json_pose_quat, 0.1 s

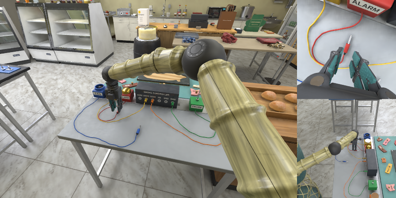R 696 379 58, 0 0 -100, 5 -100 0, 30. Camera 134 22 616, 76 20 -61, 26 -97 0
{"arm": {"position": [0.696, 0.379, 0.058], "rotation": [0.001, 1.000, 0.027, -0.001], "gripper": 0.030}}

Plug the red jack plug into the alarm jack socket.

{"arm": {"position": [0.697, 0.380, 0.050], "rotation": [0.001, 1.000, 0.022, -0.001]}}
